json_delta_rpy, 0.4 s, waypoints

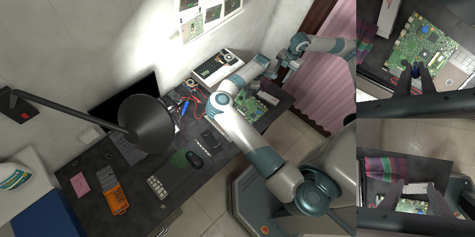R 496 -347 148, 0 0 -100, -100 1 0, 60. L 547 -138 118, 0 0 -100, -64 77 0, 19. Base. Camera 252 577 1131, 39 -27 -88, -65 -76 -5

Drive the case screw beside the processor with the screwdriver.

{"right": {"position": {"x": 0.5, "y": 0.1, "z": -0.5}}, "left": {"position": {"x": -0.2, "y": 2.2, "z": -2.1}, "rotation": {"roll": 0.3, "pitch": 0.2, "yaw": -40.3}, "grip": 0.00}}
